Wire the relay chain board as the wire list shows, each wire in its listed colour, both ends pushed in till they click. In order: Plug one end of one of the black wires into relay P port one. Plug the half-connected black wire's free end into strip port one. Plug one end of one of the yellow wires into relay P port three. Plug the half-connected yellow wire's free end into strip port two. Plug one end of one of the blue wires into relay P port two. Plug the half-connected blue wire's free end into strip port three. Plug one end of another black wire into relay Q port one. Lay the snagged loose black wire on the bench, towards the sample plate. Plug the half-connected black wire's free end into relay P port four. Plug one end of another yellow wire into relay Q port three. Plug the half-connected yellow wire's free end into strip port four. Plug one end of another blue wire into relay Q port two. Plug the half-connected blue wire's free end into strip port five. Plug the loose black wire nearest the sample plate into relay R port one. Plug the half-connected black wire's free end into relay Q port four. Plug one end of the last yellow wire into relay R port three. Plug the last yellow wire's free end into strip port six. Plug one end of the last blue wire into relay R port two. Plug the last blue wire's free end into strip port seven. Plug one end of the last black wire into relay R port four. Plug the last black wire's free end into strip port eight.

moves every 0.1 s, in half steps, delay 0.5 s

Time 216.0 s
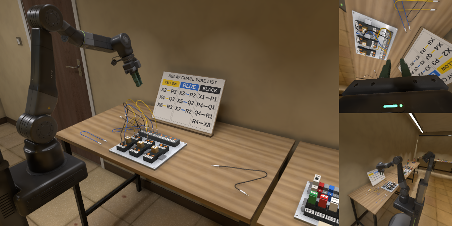C523 R447597579538592494515500599026e369506519

R528582498502486481500
R529576495503488483500
R527572496503490483500
R526570499504490485500
R526574499504488485500
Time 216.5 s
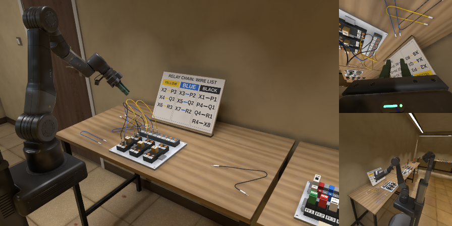C523 R435617592565576504494500600026e369511532

R528576498502490486500
R526568499502492490500
R520554500
R510530498
hold
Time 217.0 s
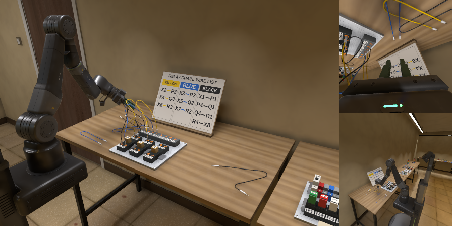C523 R442637592575565512484500599026e383521546

R499498498
hold
hold
hold
R502498499
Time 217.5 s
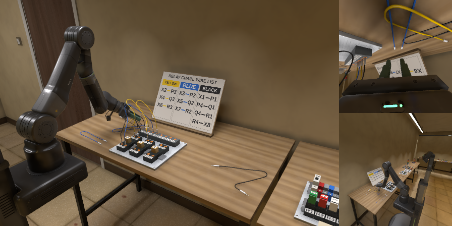C523 R447652592578560516479500598026e393531553

hold
R501500497
hold
hold
hold
R515516504500500500493
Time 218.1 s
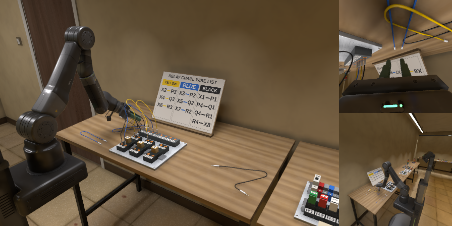C523 R447652592578560517479500598026e393531553

R532536507501502502500
R538544506
R531540505501502502500
R520534504
R511528499
R504518498500500500500
R500512500
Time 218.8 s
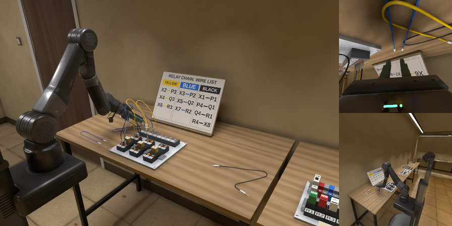C523 R452657593578561516480500598019e399536556

hold
hold
hold
R499500498500500500481
hold
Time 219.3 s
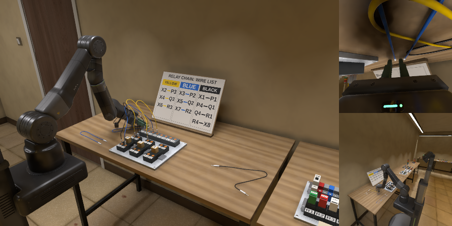C523 R456665594577562515481500598019e404542559

hold
hold
hold
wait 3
R499496498
R499488498
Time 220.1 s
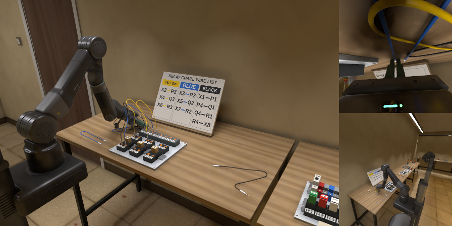C523 R456665594577561515481500598005e404542559

R499476498
R499466498
R500468500
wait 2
R497498499
hold
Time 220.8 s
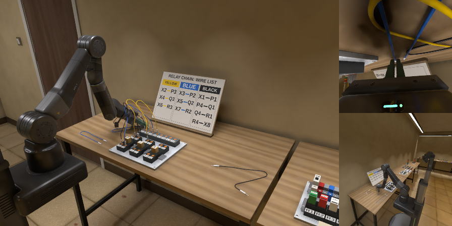C523 R456662594577562515481500598005e402539557

R499484498500502500500
R498462496499504503500
R498446496498510505500
R500442496500518509500
R500448496499524512500
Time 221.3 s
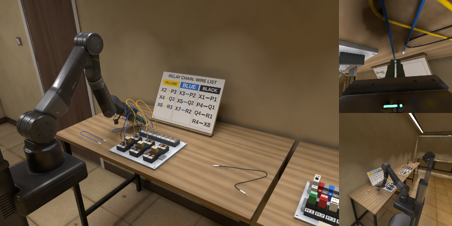C523 R456659594577562515481500598005e401537556

R500454496500526513500
R498454496500528513500
R499454494501532515500
R498450492501536517500
R498446492503540521500
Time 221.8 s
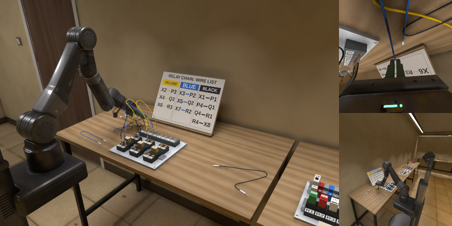C523 R456648593575566508491499600005e392528551

R496440491505546524500
R496438491508552525500
R495436489512554525500
R495436489515554526500
R494438487516554524500
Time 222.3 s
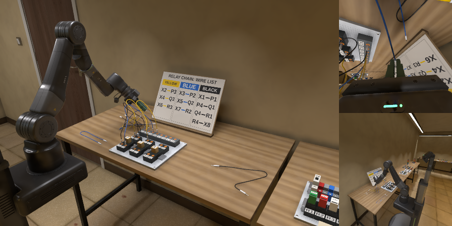C523 R456635592564576488519499598005e384523548

R493438490519554522500
R492436488522556518500
R492436488523554516500
R491436486525554515500
R490434487526554512500
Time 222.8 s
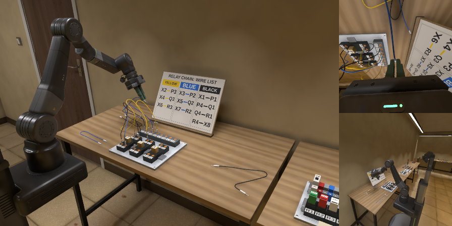C523 R455618590534590474563499578005e384520543

R488430488527554510500
R487424486528552507500
R487422486526550503500
R485420487525546501500
R489438490518534500500
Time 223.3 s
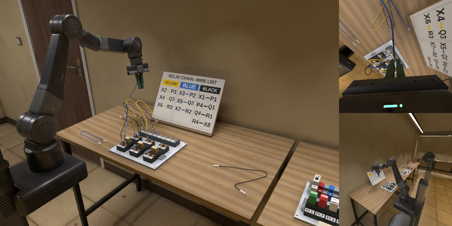C523 R453602587507599484593499537005e385515533

R495468494
hold
R500500500500500500500
hold
hold
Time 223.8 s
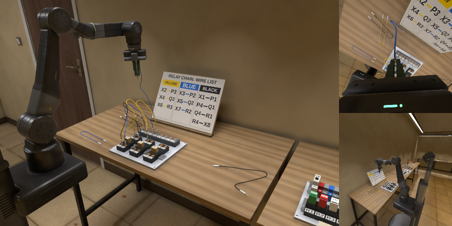C523 R449581584501600507600500491005e379508520

hold
R501472493505500496500
R505440487511502490500
R507408477517500485500
R512392470521496483500
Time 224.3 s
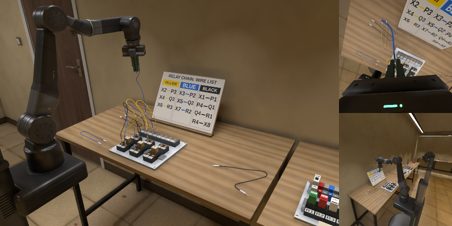C523 R449579584501600509599500488005e379508519

R520384457522496481500
R527386445519500480500
R537402425516502482500
R548420409512506483500
R555446396507508486500
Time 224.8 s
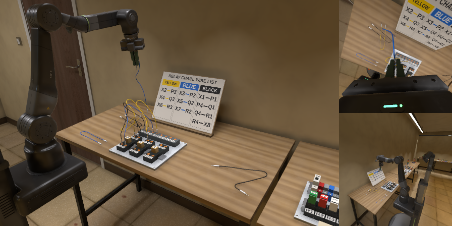C523 R451565581509598518599493488005e373504510

R557468387502510490500
R560484383500512491500
R562490382498512492500
R562492382497510493500
R562494382497510493500
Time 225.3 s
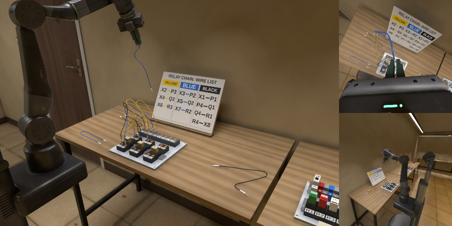C523 R461539562525591532596479484005e366502499

R561496381497510493500
R561494381496510491500
R562498382496508491500
R561502385494508492500
R558524388495506498500
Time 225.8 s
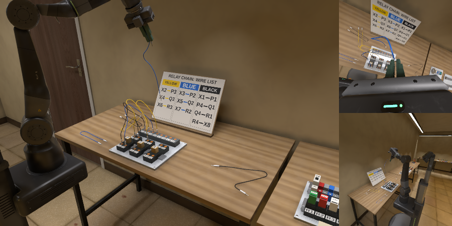C523 R478535530535589529593472475005e369502495

R550548396495504503500
R537582420494498512500
R521608450495492518500
R506626480498488523500
R494630496499486525500
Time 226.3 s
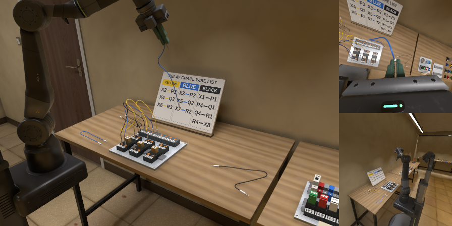C523 R494535498543587523589465470005e381504492

R490632502499484525500
R489630505501486526500
R490624507503488525500
R488616508503490521500
R481612511508494512500
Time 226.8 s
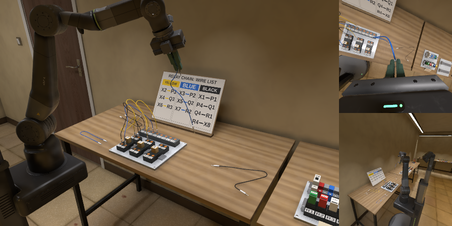C523 R502562482527593523595478476005e395509488

R470612516512498503500
R457612525519500498500
R444610535522500496500
R428598545524500495500
R416586551525500497500
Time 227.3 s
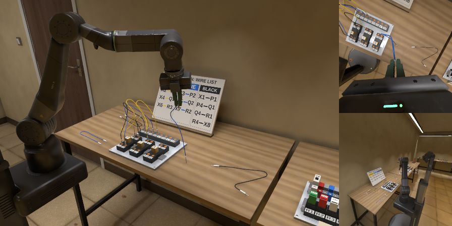C523 R499596484504596527599499487005e409516488

R406572558523500498500
R401562562523500498500
R397546567519500498500
R400536565514500498500
R414536556
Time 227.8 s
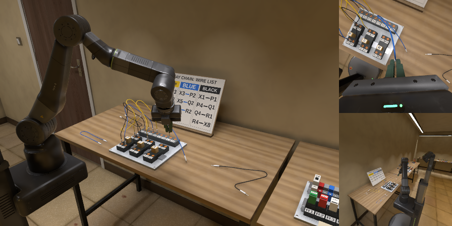C523 R485626493506589545599500488005e409516486

R434544542503498501500
R461548525
R482544513
R493526503
hold
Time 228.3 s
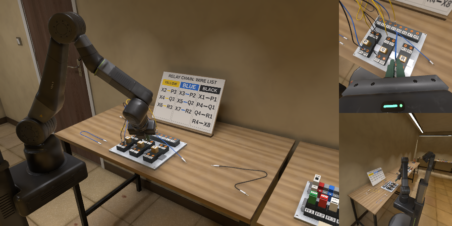C523 R459640510508580559599499487005e405514489

hold
hold
hold
hold
hold
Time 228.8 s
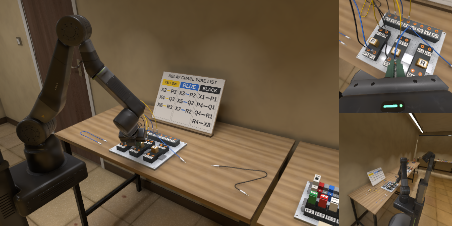C523 R452650515507580560599500488005e411517490

R499500503
hold
hold
hold
hold
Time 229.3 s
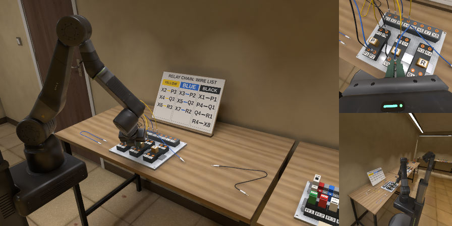C523 R452650515507580560599500488005e411517490

R497502499
R497508499
R497510499
R497508499
R497508499
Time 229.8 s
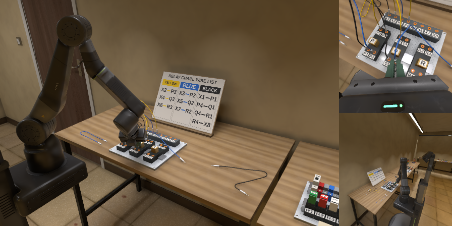C523 R452650515507580560599500488005e411517490

R498508501
R498506501
hold
hold
hold
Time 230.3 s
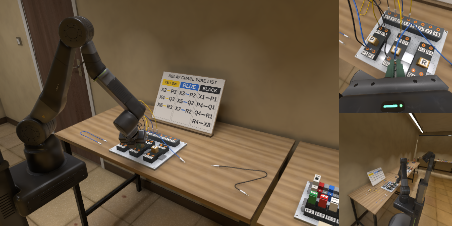C523 R451652515507580560599500488005e413518489

R498508501
R498514501
R498518501
R498520501
R499520503
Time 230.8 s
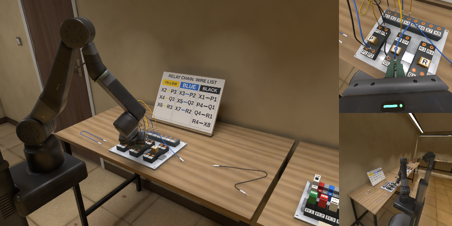C523 R451653515507579560599500488005e414519489

R499516503
hold
hold
hold
R496508502
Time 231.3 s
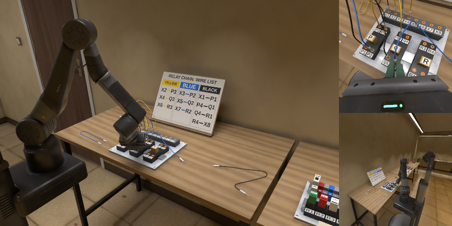C523 R452655515507579561599500488005e416521489

R496502502
R498498501
R498496501
R498494501
hold
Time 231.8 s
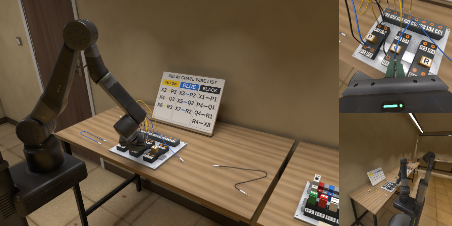C523 R452655515507579561599500488005e416521489

hold
R498496501502500499510
R498498501502500499509
hold
hold
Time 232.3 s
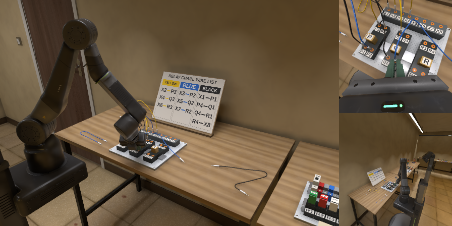C523 R452655515507580559599500488005e415520490

hold
hold
hold
hold
R497480493
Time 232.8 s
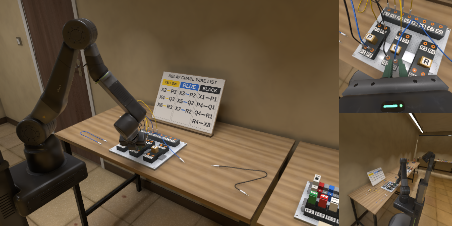C523 R452655515507580560599500488014e415520489

R500460487498500501516
R510442484491494500500
R522436490483486501500
R532444498471476500500
R540458505462468500500
R543468511457466498500
R542474513457466494500
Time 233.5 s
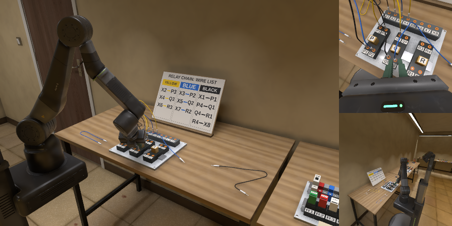C523 R453648513506581558599500490014e409516489

R541478516458466491500
R541480516459466488500
R543478517460466486500
R543476517461466483500
R547476520465466481500
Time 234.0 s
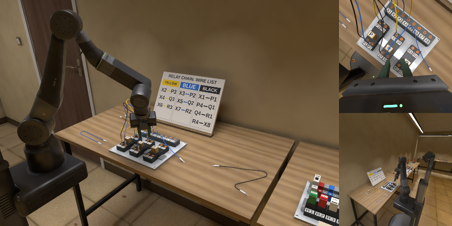C523 R463636514495596528598500518030e402512500

R547478520469470481500
R530484512481482487500
hold
hold
hold
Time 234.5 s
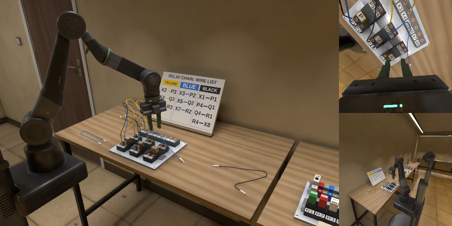C523 R476631519505599491588500548030e402514511

hold
hold
R495500498
hold
R496498497
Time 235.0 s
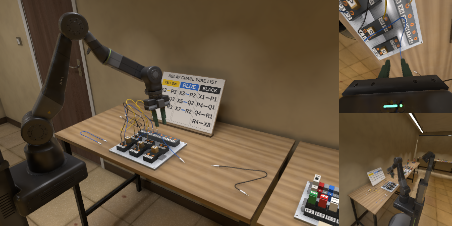C523 R480629520512598483584500555030e402515513

hold
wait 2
R516514501492500497496
R538530500483500492500
R558546501472498487500
R569552501465498481500
